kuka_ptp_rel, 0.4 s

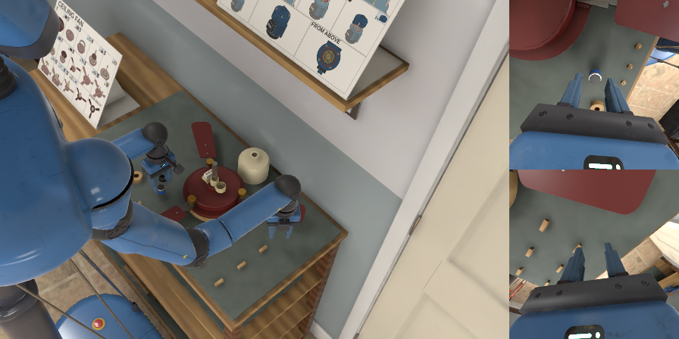R joints 3 24 71 0 -94 125, 580 -240 887, 1 0 -100, 79 -62 0, 38. L joints -12 -1 103 1 -101 101, 420 143 879, 0 -2 -100, -100 0 0, 43. Torso joints 776. Base. Camera -131 -797 2284, 45 44 -78, 75 -66 6

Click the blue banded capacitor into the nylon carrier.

R: PTP_REL {A1 0.00, A2 -0.12, A3 0.26, A4 0.00, A5 -0.10, A6 0.00}
L: PTP_REL {A1 -0.03, A2 -0.22, A3 0.10, A4 -0.33, A5 -0.12, A6 -0.20}
